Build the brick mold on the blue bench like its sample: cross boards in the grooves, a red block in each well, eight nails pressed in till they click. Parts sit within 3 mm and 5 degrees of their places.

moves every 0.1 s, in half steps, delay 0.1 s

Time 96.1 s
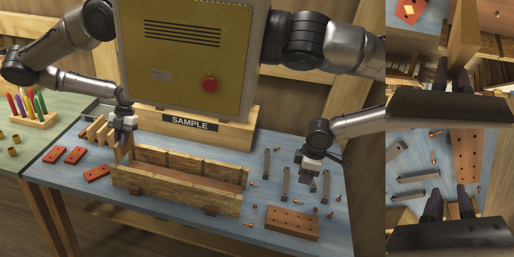C537 R595682420500600501471501404027e652583394 L439683460488591459596500471012e371609464

L498514499502500501500
L499516497
L500518500
L500526500
L500534500
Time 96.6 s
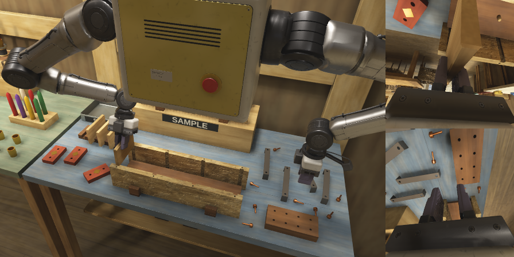C537 R595682420500600501471501404027e652583394 L439687460488591460596500471012e372611463

L500546500
L500554500
L500556500
L500552500
L499540502
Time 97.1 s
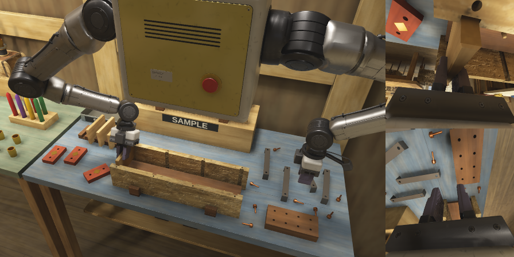C537 R595682419500600501471501404027e652583394 L439701459488591460596500471012e375617461

L500526500
L500514500
hold
hold
L500502500500500500512
hold
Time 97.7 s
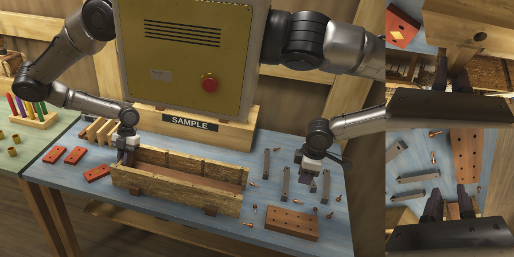C537 R594682420500600501471501404027e652583394 L439705460488591460596500471012e378620460

hold
hold
L500500500
hold
L500492500
L500478500
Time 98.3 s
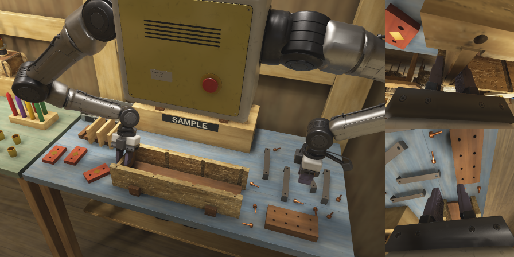C537 R595682420500600501471501404027e652583394 L439706459488591460596500471024e378620460

L499454502
L499428502
L492422509
L481436524
L466462545500502500503
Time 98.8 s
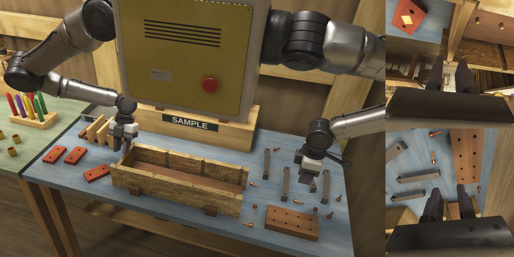C537 R595682419500600501471501404027e652583394 L438690461488591460596500471024e373613462

L449490568
L438508582
L434514589
L432514588500502500500
L432514588
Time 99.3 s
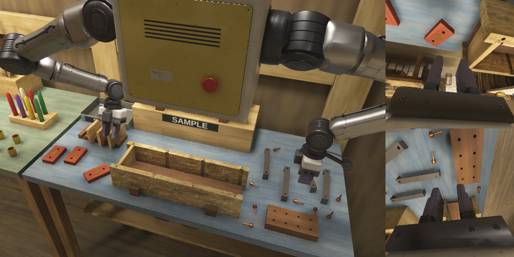C537 R595682420500600501471501404027e652583394 L423689481487591460595500470027e368602469

L432514588
L434514589500502500500
L435514587
L434514586
L440516578
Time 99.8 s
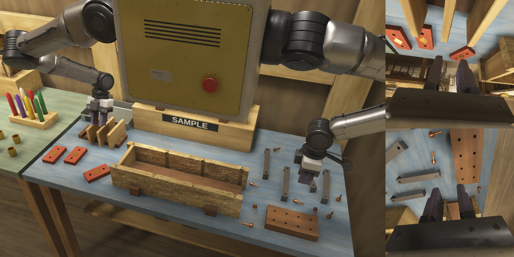C537 R595682420500600501471501404027e652583394 L404693505487591460595499468027e369600473

L449516568502502501500
L464518548
L479520527
L492518509
L499508502
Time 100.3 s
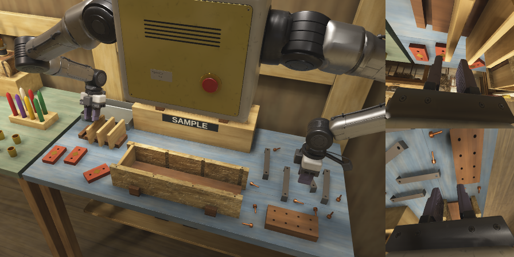C537 R594682420500600501471501404027e652583394 L394698518487591460595500468027e374606477

hold
hold
L500514500
L500528500
L503540499
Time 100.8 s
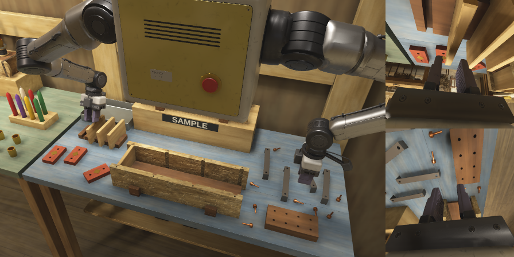C537 R594682420500600501471501404027e652583394 L394700518486591461595500467027e375607477

L500546500499502502500
L500538500
L500526500500500500473
L499512502
L500504500
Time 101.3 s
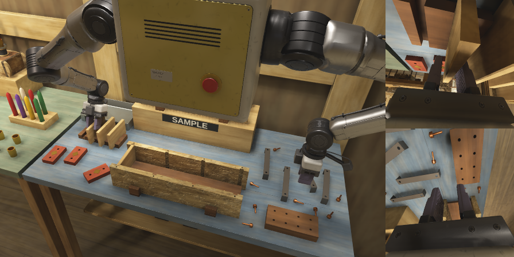C537 R595682420500600501471501404027e652583394 L394710518486591460594500467027e380614478

hold
hold
hold
hold
hold
L500496500
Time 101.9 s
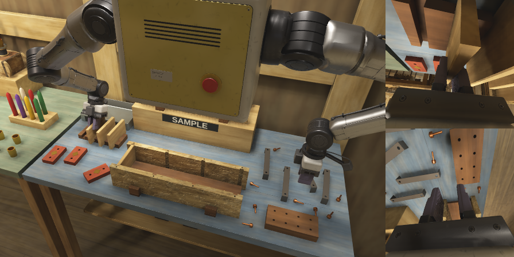C537 R595682420500600501471501404027e652583394 L394710518486591460594500467012e380615478

L500484500
L500464500
L503434499
L509410494
L525404478
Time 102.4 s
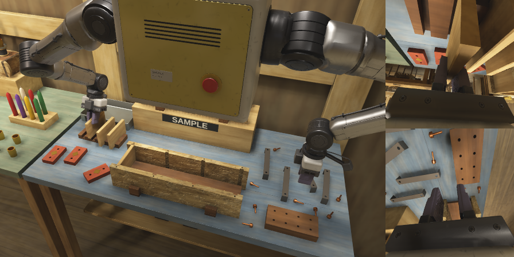C537 R595682419500600501471501404027e652583394 L395699518486591461594501467012e376609477

L546414460
L566438442
L577462432
L585482425498498499500
L586494424
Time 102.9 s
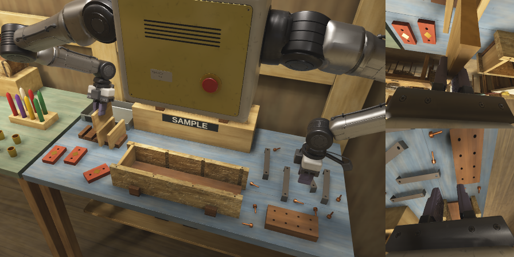C537 R595682420500600501471501404027e652583394 L410682505485591461594501467012e368595475

L589498423500498500500
L588498425
L586498424
L585498425498498499500
L585498425e530558493
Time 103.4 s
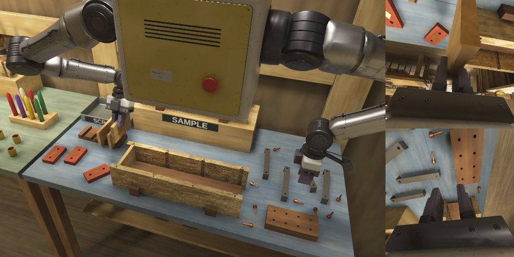C537 R595682420500600501471501404027e652583394 L433681484486591460595501468012e371605472

L585498425
L587498427
L585498425500498500500
L585498425
L584500427
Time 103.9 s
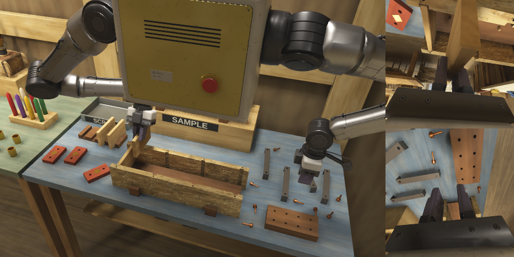C537 R595682419500600501471501404027e652584394 L457681464487591460595501470012e382623468

L576504434
L561506446
L540510466498498499500
L523512481
L509508494
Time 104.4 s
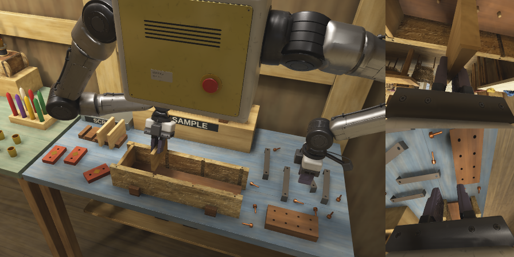C537 R595682419500600501471501404027e652584394 L473682450487590459596500470012e397638462

hold
hold
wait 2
L500506500503500499500
L498514499
L498518499
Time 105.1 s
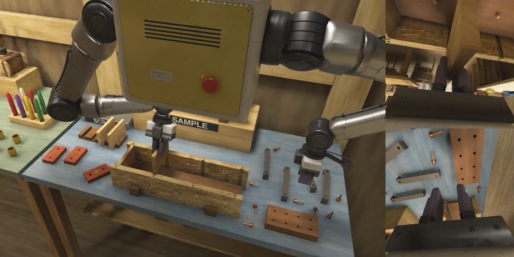C537 R595682420500600501471501404027e652584394 L474684449488591460596500471012e398639461

L500518500
L502526501
L500534500
L500544500
L500552500
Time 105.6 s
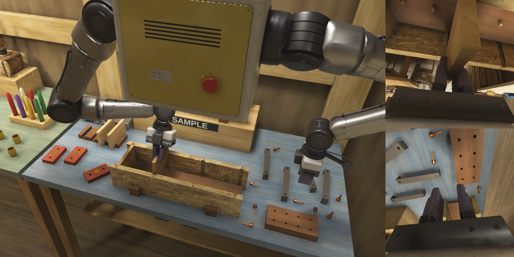C537 R595682419500600501471501404027e652584394 L474691449487591460596500470012e399640460

L500556500
L500554500
L499542502
L500528500
L500512500
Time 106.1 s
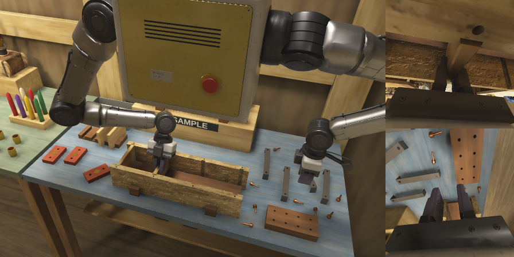C537 R595682419500600501471501404027e652584394 L474705449488591460596500470012e401642458

L500504500
hold
hold
L498504499500500500512
hold
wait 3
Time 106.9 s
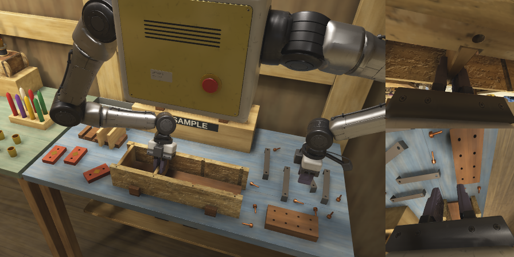C537 R594682420500600501471501404027e652584394 L474705449488591460596500470012e401642458

hold
L502490501
L502474501
L500450500
L497422501
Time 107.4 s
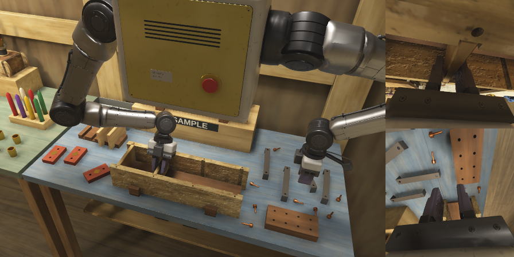C537 R595682419500600501471501404027e652583394 L474703449488591460596500470024e401642458

L488420512
L471440529
L449468549500502500503
L429492567
L419508579
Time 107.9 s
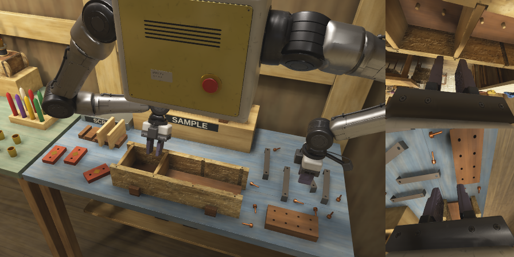C537 R595682419500600501471501404027e652583394 L468687455487591460595500470024e393635462

L416512584
L417512583500502500500
L415512582
L416512580
L415512582
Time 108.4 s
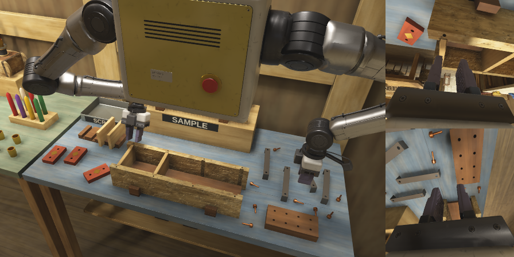C537 R595682420500600501471501404027e652583394 L445690477487591460595500469027e379618470

L418512581500502500500
L418512581
L418512581
L416512580502502501500
L422512574
